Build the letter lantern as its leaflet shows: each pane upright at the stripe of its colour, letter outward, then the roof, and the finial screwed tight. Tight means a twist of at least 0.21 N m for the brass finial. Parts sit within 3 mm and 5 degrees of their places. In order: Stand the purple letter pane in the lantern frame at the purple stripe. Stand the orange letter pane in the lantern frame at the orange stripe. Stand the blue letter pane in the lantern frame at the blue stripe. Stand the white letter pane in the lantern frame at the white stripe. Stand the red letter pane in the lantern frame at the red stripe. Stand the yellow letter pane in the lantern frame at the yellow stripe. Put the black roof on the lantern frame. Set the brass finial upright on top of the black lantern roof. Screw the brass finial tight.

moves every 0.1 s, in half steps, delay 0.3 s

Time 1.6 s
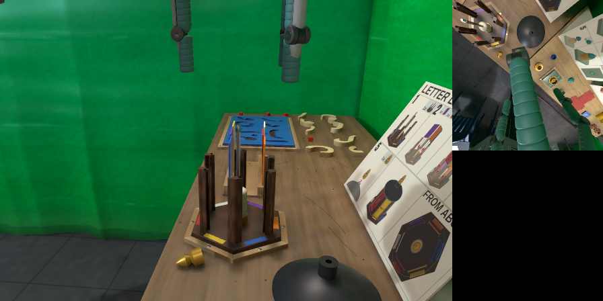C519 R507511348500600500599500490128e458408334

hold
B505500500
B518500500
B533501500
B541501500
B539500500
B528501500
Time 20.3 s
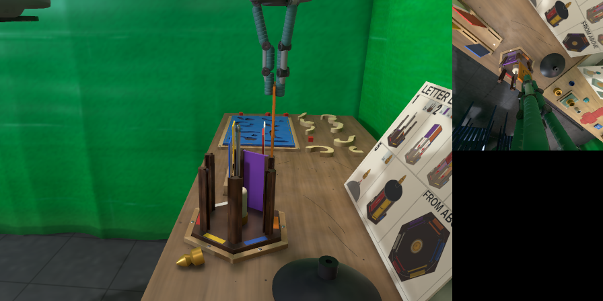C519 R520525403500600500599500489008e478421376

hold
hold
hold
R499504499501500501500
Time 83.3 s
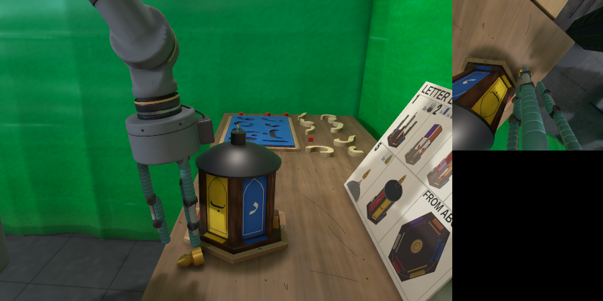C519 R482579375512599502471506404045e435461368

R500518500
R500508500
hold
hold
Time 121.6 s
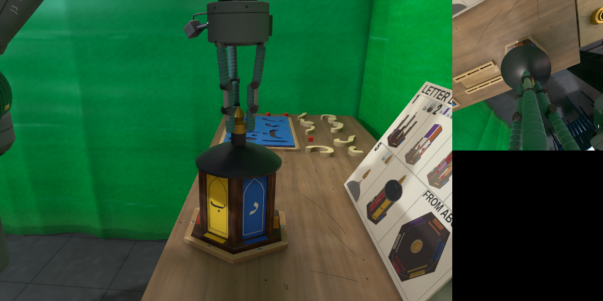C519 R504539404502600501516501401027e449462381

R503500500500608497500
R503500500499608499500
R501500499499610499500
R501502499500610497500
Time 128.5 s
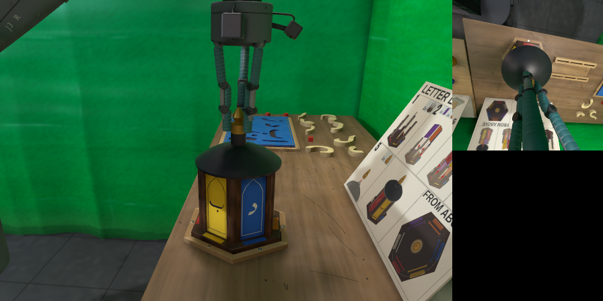C519 R504540404498600498427500568027e451471384

R503500503500544500500
R503500503500536500500
R501500501500530497500
R501500501500524497500
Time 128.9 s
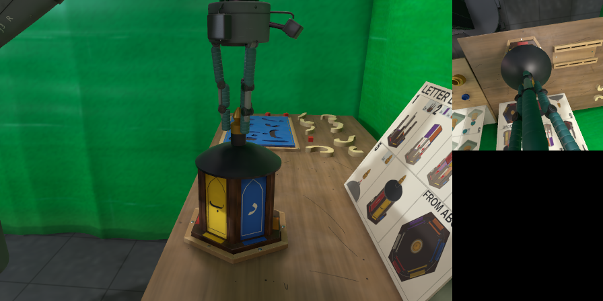C519 R504540404500600500453500588028e450472383

R501500501500520500500
R501500501500512500500
hold
hold
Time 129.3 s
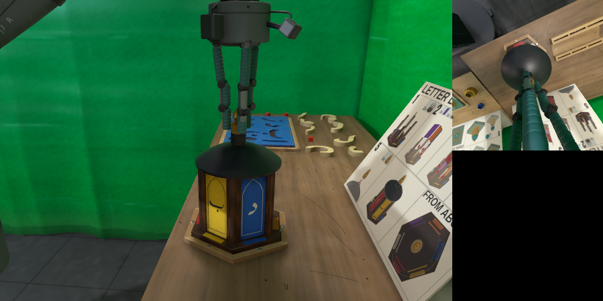C519 R504540404500600499475501597027e450473383

R501500501500500500490
hold
R503500503500504500500
R501500501500524500500
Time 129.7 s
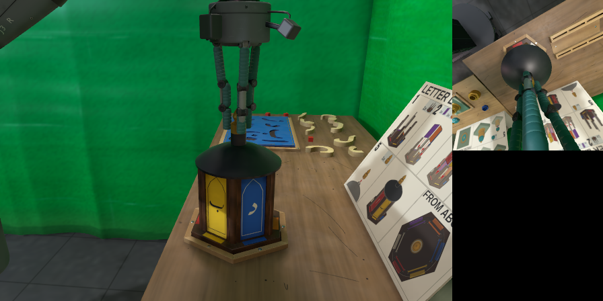C519 R504540404500600499480501598026e450473383

R501500501501544499500
R501500501501534499500
hold
hold
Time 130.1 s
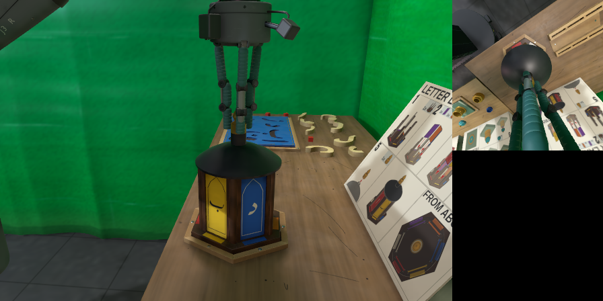C519 R504540404500600499491501600027e450473384

R501500501500504500523
hold
hold
hold
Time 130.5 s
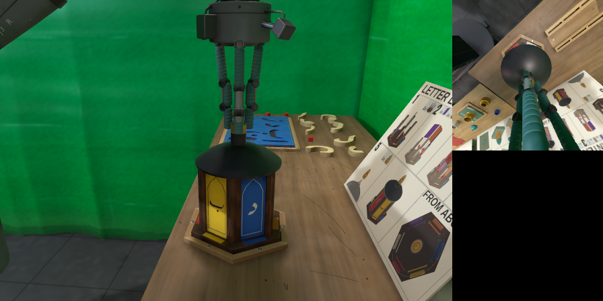C519 R504540404500600500501500600027e450474383

hold
hold
hold
hold
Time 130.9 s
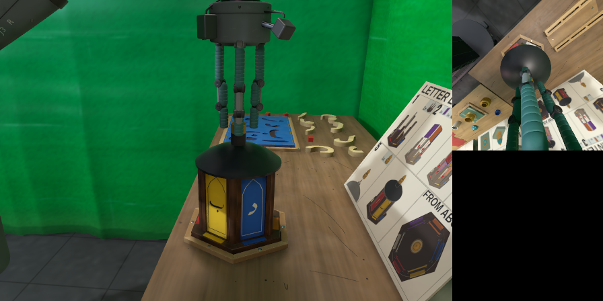C519 R504540404500600500502500600050e450474383

R500488500
R500470500
R501444501
R501426501
R500426500
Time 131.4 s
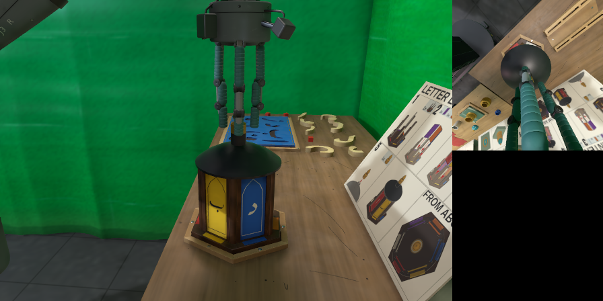C519 R504539404500600500502500600050e450473383

R500436500
R500454500
R500474500
R500488500
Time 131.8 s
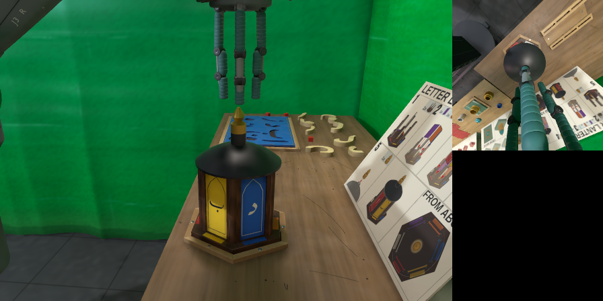C519 R504524404501600500502500600050e452468383

hold
hold
hold
R500502500500502500500
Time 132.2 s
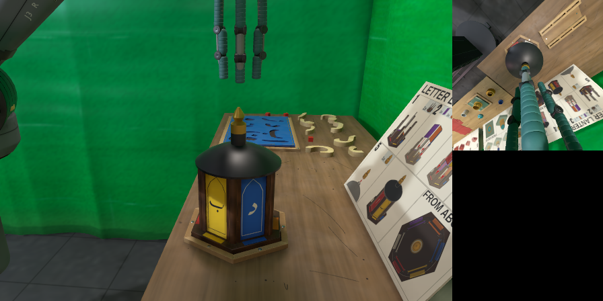C519 R504517404500600500502500600050e454465383

hold
hold
hold
hold
hold
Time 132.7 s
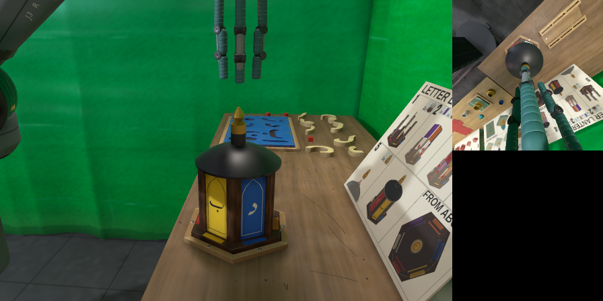C519 R504517404500600500503500600050e454466383

hold
hold
hold
hold
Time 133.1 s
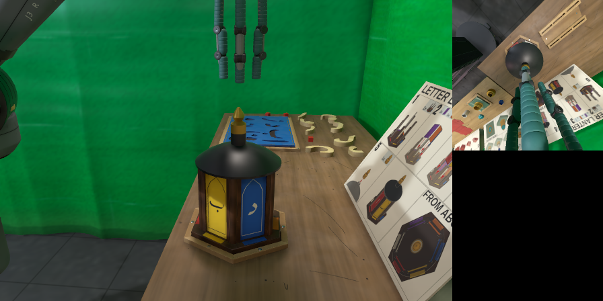C519 R504517404500600500503500600050e454465383

hold
hold
hold
hold
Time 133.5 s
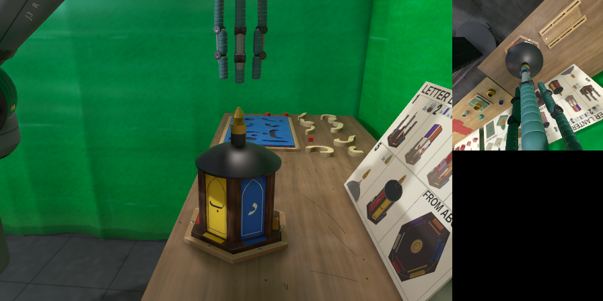C519 R504517404500600500503500600050e454465383

done
